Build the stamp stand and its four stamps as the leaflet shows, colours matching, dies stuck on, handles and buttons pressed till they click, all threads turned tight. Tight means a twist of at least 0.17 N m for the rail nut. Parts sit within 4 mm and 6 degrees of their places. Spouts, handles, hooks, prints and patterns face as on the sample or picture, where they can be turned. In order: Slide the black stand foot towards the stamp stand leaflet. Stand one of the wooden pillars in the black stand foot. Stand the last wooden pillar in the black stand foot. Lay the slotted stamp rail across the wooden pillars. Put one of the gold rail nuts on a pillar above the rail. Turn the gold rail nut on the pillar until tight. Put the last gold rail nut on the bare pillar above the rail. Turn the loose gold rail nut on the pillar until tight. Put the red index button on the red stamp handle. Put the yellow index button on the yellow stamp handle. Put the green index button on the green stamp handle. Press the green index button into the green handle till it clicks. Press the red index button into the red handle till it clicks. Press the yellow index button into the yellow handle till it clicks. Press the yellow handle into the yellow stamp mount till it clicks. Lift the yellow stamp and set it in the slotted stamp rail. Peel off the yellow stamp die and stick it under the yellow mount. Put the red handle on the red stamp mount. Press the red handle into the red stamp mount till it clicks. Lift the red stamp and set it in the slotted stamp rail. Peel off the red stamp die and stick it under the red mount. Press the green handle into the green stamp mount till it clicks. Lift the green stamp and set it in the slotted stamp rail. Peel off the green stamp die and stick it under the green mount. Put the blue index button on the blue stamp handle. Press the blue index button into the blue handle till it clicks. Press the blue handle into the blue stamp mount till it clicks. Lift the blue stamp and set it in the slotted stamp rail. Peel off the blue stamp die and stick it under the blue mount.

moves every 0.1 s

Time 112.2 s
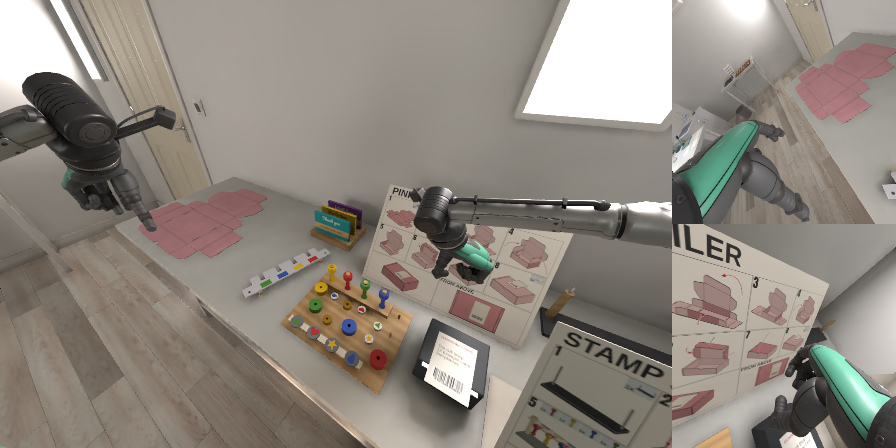C536 R561601337500600500600500507017t517524606i517569608m506543574r490540566l479539559e593529277 L400561340500600501584501445096t515512623i524394624m506393625r490460566l479461559e373533258 E509531

R460502514500518500500
R461503513499518501500
R466503511500516501500e459505517
R472503509500513500500e463500512
R481501507500509500500e472499508
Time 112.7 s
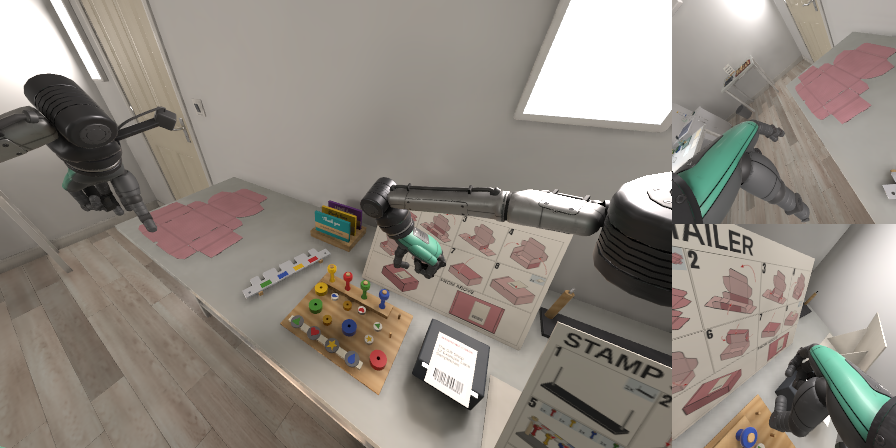C536 R542602343500600499597500477017t517524606i517569608m506543574r490540566l479539559e571533288 L400561340500600501584501445096t515512623i524394624m506393625r490460566l479461559e373533258 E509531

R488500504500506500500e483501504
R495500502e494503501
Re499502500
hold
hold
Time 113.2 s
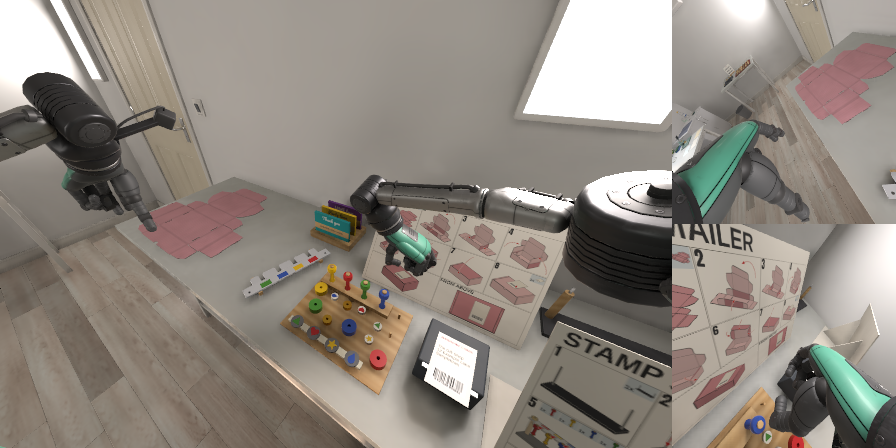C536 R539602345500600499596500471017t517524606i517569608m506543574r490540566l479539559e566533289 L400561340500600501584501445096t515512623i524394624m506393625r490460566l479461559e373533258 E509531

hold
B500502499
B500506497
B501512494
B501517492
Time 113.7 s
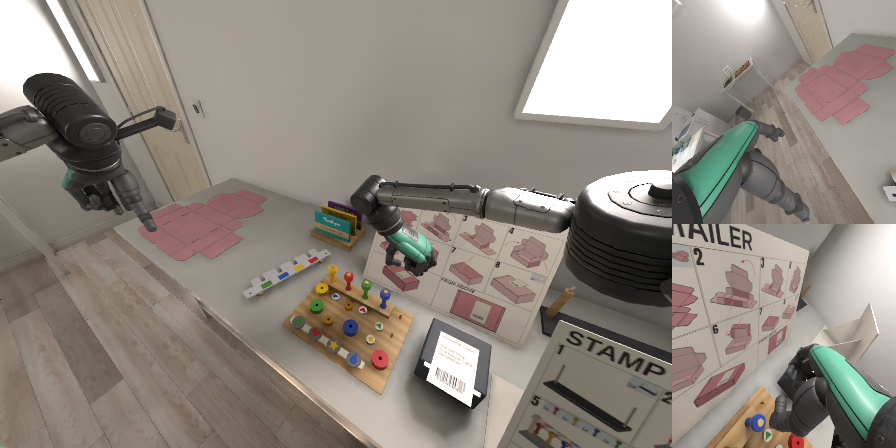C536 R539602345500600500596500472017t517524606i517569608m506543574r490540566l479539559e566533289 L400561340499600501584501445096t515512623i524394624m506393625r490460566l479461559e373533258 E509531

B502521489
B502525487
B502530485
B502534483
B503538481
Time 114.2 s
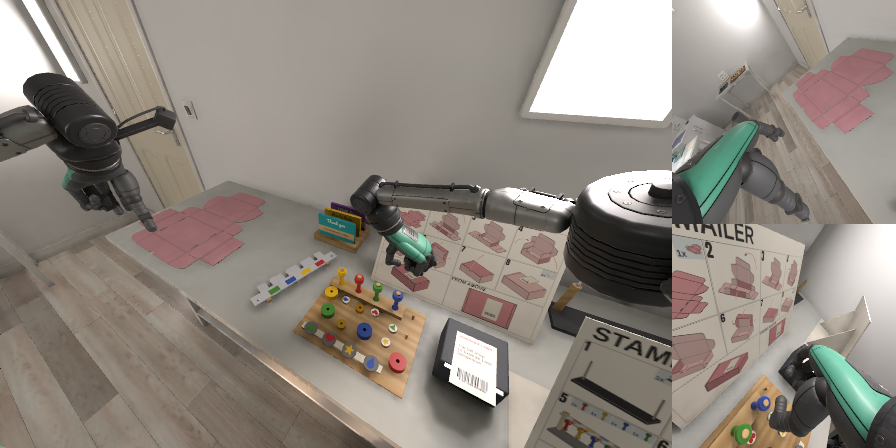C536 R539602345500600500596500472017t517524606i517569608m506543574r490540566l479539559e567533289 L400561340500600501584501445096t515512623i524394624m506393625r490460566l479461559e374533257 E509531

B504542479
B504546477
B504549475
B504551474
B505554473
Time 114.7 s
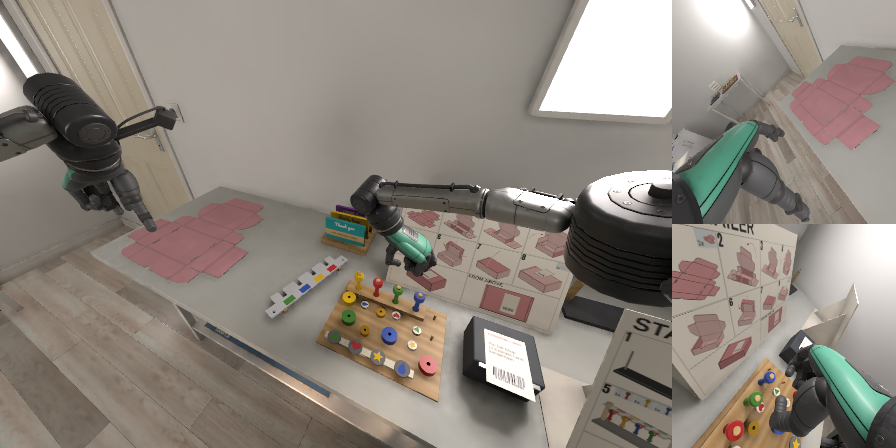C536 R539602345500600500596500472017t517524606i517569608m506543574r490540566l479539559e568533289 L400561340500600501584501445096t515512623i524394624m506393625r490460566l479461559e375533256 E509531

B505557471
B505559470
B505560469
B506562469
B506563468
